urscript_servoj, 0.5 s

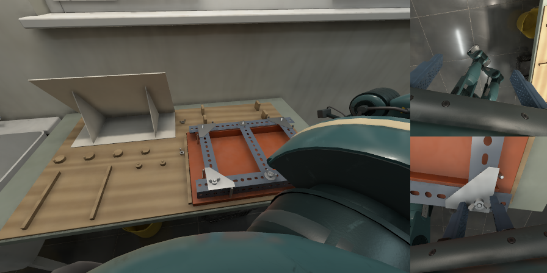R joints 65 144 -90 131 -85 66 -4, 95 -513 94, -1 0 -100, -17 -99 1, 37. L joints 170 85 -134 125 -64 115 -98, 278 366 289, 1 0 -100, 62 -78 1, 110. Torso joints 419. Base. Head -39 43. Camera 94 -52 482, 57 -46 -68, -63 -78 0
servoj([1.1366, 2.5047, -1.5712, 2.2928, -1.4812, 1.1555, -0.0612]) # right
rq_move(169) # right
servoj([2.9694, 1.4904, -2.3456, 2.1845, -1.1173, 2.0087, -1.7143]) # left
rq_move(0) # left
set_torso([0.419])
set_base([0.000, 0.000, 0.0000])
set_head([-0.6798, 0.7503])

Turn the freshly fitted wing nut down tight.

servoj([1.1826, 2.5099, -1.5794, 2.2974, -1.5012, 1.1900, -1.1216]) # right
rq_move(255) # right
servoj([2.9703, 1.4902, -2.3448, 2.1837, -1.1159, 2.0099, -1.7142]) # left
set_base([0.000, 0.000, -0.0003])
